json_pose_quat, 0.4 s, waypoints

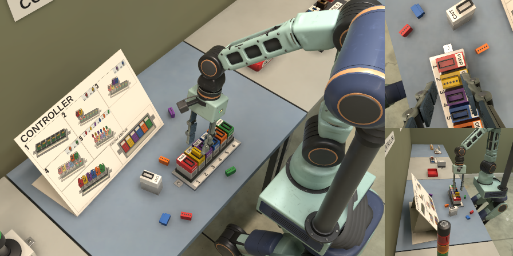R 326 155 145, 0 20 -98, 100 0 0, 44. Base. Camera -146 743 1167, 40 -47 -79, -76 -65 0
{"arm": {"position": [0.326, 0.155, 0.145], "rotation": [0.072, -0.705, -0.702, -0.074], "gripper": 0.044}, "base": [0.000, 0.000, 0.000]}

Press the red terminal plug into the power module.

{"arm": {"position": [0.325, 0.153, 0.145], "rotation": [0.071, -0.705, -0.702, -0.075]}, "base": [-0.055, -0.023, 0.000]}
